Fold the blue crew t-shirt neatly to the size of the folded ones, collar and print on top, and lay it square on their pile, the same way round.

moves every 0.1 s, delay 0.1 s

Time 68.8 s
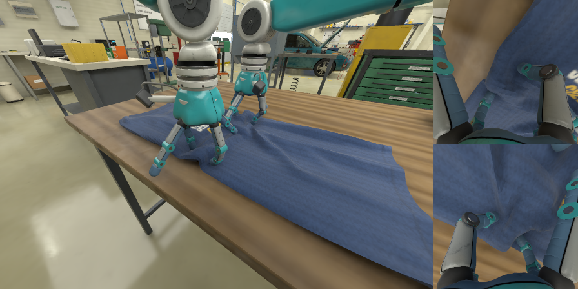C534 R522545347500600500432500574039t500479624i596500609m500531623r404500609e573477298 L492545308500600500432500574050t500531623i596500609m500467623r404500609e432452298 E500534

Rt500507499m500494500 Lt500495500m500504501
Rt500506499m500494499 Lt500495500m500504500
Rt500506500m500494500 Lt500495500m500505500
Rt500505500m500494500 Lt500495500m500505500
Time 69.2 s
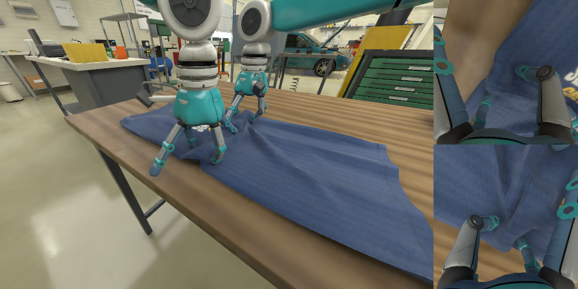C534 R522545347500600500432500574027t500486623i596500609m500526623r404500609e573477298 L492545308500600500432500574043t500527623i596500609m500470623r404500609e432452298 E500534

Rt500505500m500495500 Lt500495500m500505500
Rt500506500m500494500 Lt500495500m500505500
Rt500506499m500494499 Lt500495500m500505500
Rt500506499m500493499 Lt500495500m500505500
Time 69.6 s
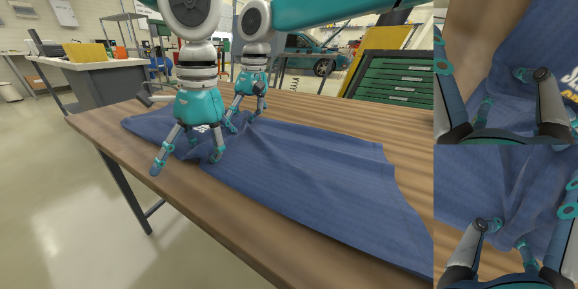C534 R522545347500600500432500574018t500491624i596500609m500522624r404500609e573477298 L492545308500600500432500574033t500522623i596500609m500475623r404500609e432452298 E500534

Rt500507499m500493499 Lt500495500m500505500
Lt500495500m500505500
Rt500505497m500492497 Lt500495500m500505500
Rt500515490i496500503m500478488r502500501 Lt500495500m500505500
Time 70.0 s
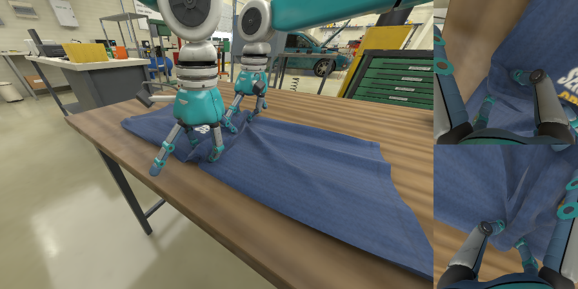C534 R522545347500600500432500574012t500495624i596500609m500520624r404500609e573477298 L492545308500600500432500574024t500517623i596500609m500480623r404500609e432452298 E500534

Rt500522483i495500504m500467478r504500504 Lt500495500m500505500
Rt500524482i495500504m500465476r507500505 Lt500501500m500505500
Rt500522483i495500504m500467477r506500505 Lt500502500m500505500
Ri495500504r505500504 Lm500505500
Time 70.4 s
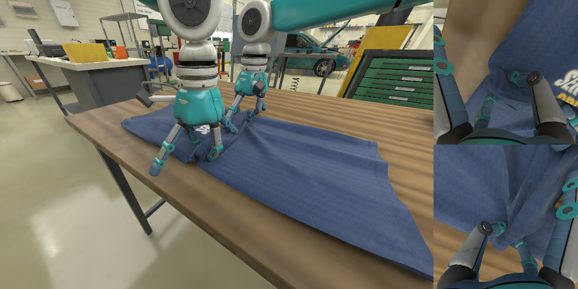C534 R522545347500600500432500574005t500498622i592500612m500516622r410500614e573477298 L492545308500600500432500574016t500514623i596500609m500484623r404500609e432452298 E500534

Ri495500504r506500504 Lm500505500
Ri494500504r504500503 Lm500505500
Ri494500504 Lm500505500
Ri494500504r502500501 Lm500505500
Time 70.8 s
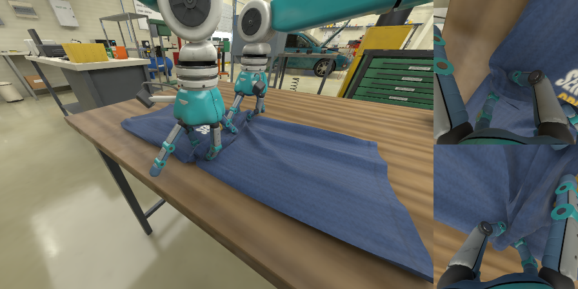C534 R522545347500600500432500574005t500498622i586500617m500516622r415500618e573477298 L492545308500600500432500574013t500515623i596500609m500488623r404500609e432452298 E500534

Ri494500503r501500500 Lm500506500
Ri496500502
Rr502500501 Lt500495498i499500501m500508496
Ri497500502r505500502 Lt500485492i496500504m500520486r503500502
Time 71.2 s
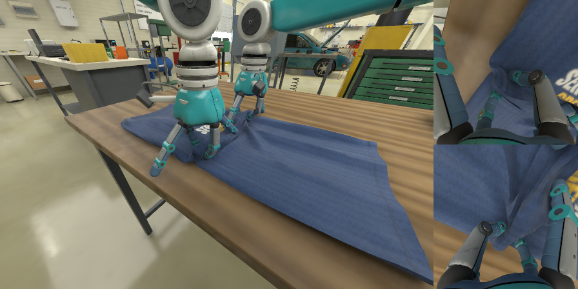C534 R522545347500600500432500574005t500498622i580500620m500516622r417500618e573477298 L492544308500600500432500574010t500516623i596500609m500492624r404500609e432452298 E500534

Ri496500502r505500503 Lt500477486i495500504m500530475r505500504
Ri497500501r504500502 Lt500477485i495500504m500530473r505500505
Ri499500500r504500502 Li495500504m500530474r505500504
Ri498500500r502500501 Li495500504r505500504
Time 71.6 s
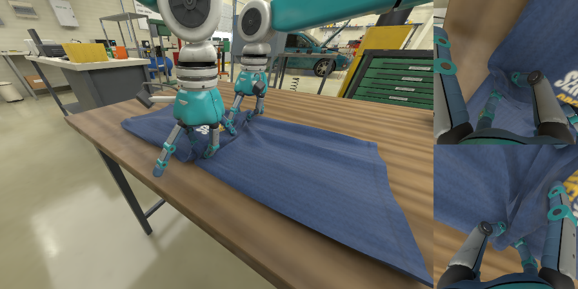C534 R522545347500600500432500574005t500498622i577500621m500516622r422500621e573477298 L492545308500600500432500573005t500513622i591500613m500495622r407500612e432452298 E500534

Ri498500501r502500501 Li494500504r507500505
Rr502500501 Li494500504
Li495500503
Rr501500500 Li494500503
